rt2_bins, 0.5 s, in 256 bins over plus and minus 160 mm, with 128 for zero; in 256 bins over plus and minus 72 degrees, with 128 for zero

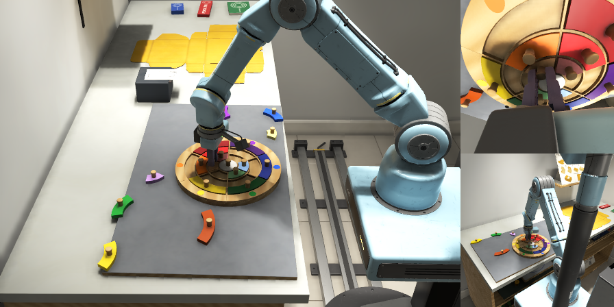R 538 -126 53, 0 0 -100, -31 -95 0, 12. Base. Camera 468 958 859, 2 -81 -58, -100 -2 0

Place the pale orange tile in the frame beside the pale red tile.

0 128 128 128 128 128 128 158 128 128 128
